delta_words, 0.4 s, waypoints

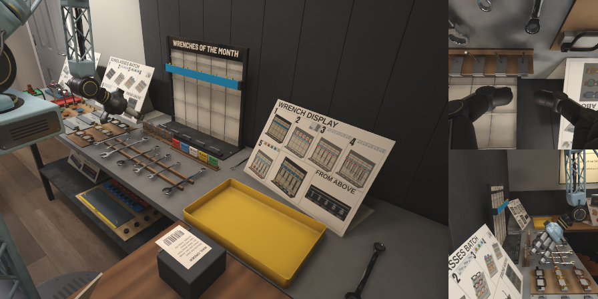R -393 489 1200, 47 64 60, -76 -5 65, 29, tips 0 -27 158, 30 125 157, 0 25 160, -30 125 157. Camera 1437, 1 48 88, 100 -3 0

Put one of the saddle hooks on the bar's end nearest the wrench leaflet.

R right 16 down 43 away 22 tipright 1 close 1t500500500i500500500m500500500r500500500
